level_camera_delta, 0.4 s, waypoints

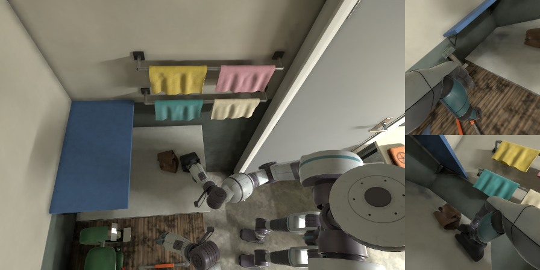R 35 1271 494, -31 78 55, -37 -63 68, 0, tips 17 50 153, 27 64 155, 4 62 155. L -27 1186 101, -6 100 2, 96 6 -29, 62, tips 21 -17 153, 30 -99 154, 6 -99 154. Base. Camera 2227, 7 87 48, 100 -8 0

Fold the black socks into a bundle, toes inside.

R500504498499500499500t507527489i501482492m502490495 L500500500500500500499t500500500i500500500m500500500 B500500500
